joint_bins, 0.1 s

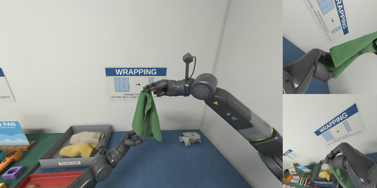R joints 88 41 -49 102 -106 54 -84, 542 -52 1306, 13 94 -31, 99 -13 0, 0, tips 11 47 123, 24 50 126, 6 60 124, -10 43 56, -22 41 51. L joints 37 26 -45 102 46 -7 93, 526 -37 1066, 6 -98 19, -100 -6 -2, 28, tips 15 -25 124, 24 -69 126, 7 -69 125, -10 -40 66, -22 -39 59. Torso joints 296. Base. Head -3 16. Camera 106 -6 1431, 95 -5 -31, -5 -100 0

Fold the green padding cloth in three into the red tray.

128 128 128 128 128 128 128 0 128 128 128 128 128 128 128 128 128 128 128 128 128 128 128 123 124 134 130 123 123 127 75 128 128 128 128 128 128 128 128 128 128 128 128 128 128 128 128 128 128 128 128 128
